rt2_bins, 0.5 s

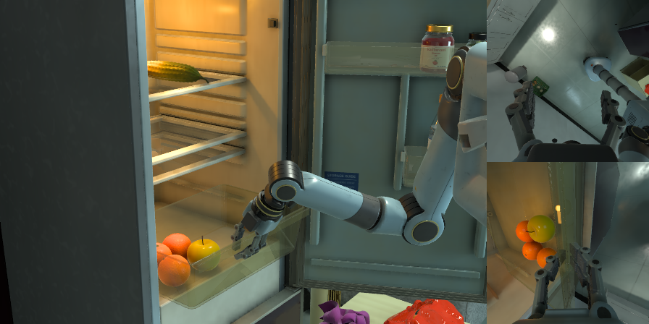R 473 -397 92, 38 -39 -84, -59 60 -54, 12. L 357 583 619, 0 0 -100, 0 -100 0, 104. Camera 595 880 700, -10 -95 -30, -99 10 0

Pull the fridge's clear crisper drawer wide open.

0 128 128 128 127 129 129 135 128 128 128 128 128 128 0
